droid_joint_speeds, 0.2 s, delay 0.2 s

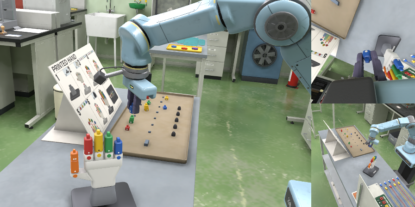R joints -20 39 -38 80 0 75 96, 647 -42 1115, 8 -9 -99, -69 71 -12, 17. Torso joints 582. Base. Camera 468 714 1430, 14 -92 -37, -98 -17 7

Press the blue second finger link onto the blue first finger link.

[-0.47, 0.08, -0.20, -0.22, -0.12, 0.34, 0.75, 1.00, 0.000, 0.000, 0.000, 0.00]
